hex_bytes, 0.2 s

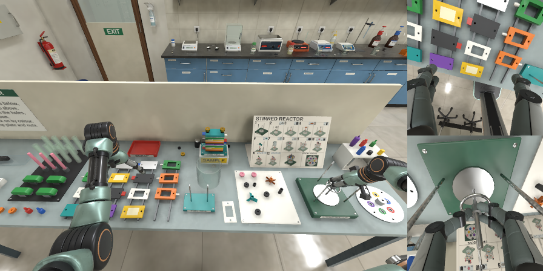R 599 676 407, -5 95 30, -100 -6 2, 7, tips 0 -13 144, 12 11 145, -12 12 146. L -332 592 406, 0 100 0, 98 0 21, 126, tips 0 75 145, 12 -74 147, -12 -74 147. Base. Head -12 42. Camera 795, 0 67 74, 100 0 0

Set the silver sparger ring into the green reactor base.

87F7E094F7FB73C7F5FFF8008008008008008008007EC7EF800800800800800800000800800800800800800800800800800800800800800
